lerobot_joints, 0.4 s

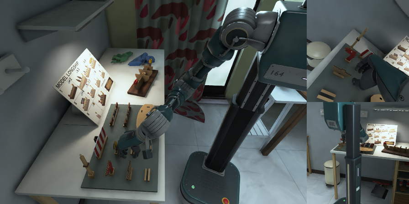R joints -12 24 12 113 -8 -89 66, 379 -421 95, 1 0 -100, 33 -95 1, 24, tips 15 28 125, 21 67 125, 4 66 125, -12 67 122, -28 69 109. Torso joints 794. Base. Camera 653 -196 695, -68 -30 -67, -41 91 1
{"j1.pos": -12.1, "j2.pos": 24.4, "j3.pos": 12.4, "j4.pos": 113.4, "j5.pos": -7.9, "j6.pos": -89.4, "j7.pos": 65.8, "grip.pos": 25, "thumb_x.pos": 15.2, "thumb_y.pos": 27.8, "thumb_z.pos": 124.6, "index_x.pos": 21.0, "index_y.pos": 66.6, "index_z.pos": 125.1, "middle_x.pos": 4.1, "middle_y.pos": 66.1, "middle_z.pos": 125.0, "ring_x.pos": -12.5, "ring_y.pos": 67.2, "ring_z.pos": 121.8, "little_x.pos": -27.6, "little_y.pos": 68.8, "little_z.pos": 109.3, "t1.pos": 794.1, "forward.pos": 0.0, "left.pos": 0.0, "turn_left.pos": 0.0}

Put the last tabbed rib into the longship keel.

{"j1.pos": -9.6, "j2.pos": 24.3, "j3.pos": 10.2, "j4.pos": 110.1, "j5.pos": -8.0, "j6.pos": -87.1, "j7.pos": 65.0, "grip.pos": 25, "thumb_x.pos": 15.1, "thumb_y.pos": 28.1, "thumb_z.pos": 124.1, "index_x.pos": 21.0, "index_y.pos": 66.7, "index_z.pos": 125.1, "middle_x.pos": 4.0, "middle_y.pos": 65.9, "middle_z.pos": 124.8, "ring_x.pos": -12.5, "ring_y.pos": 67.7, "ring_z.pos": 121.8, "little_x.pos": -27.7, "little_y.pos": 69.2, "little_z.pos": 109.3, "t1.pos": 794.1, "forward.pos": 0.0, "left.pos": -0.1, "turn_left.pos": 0.0}
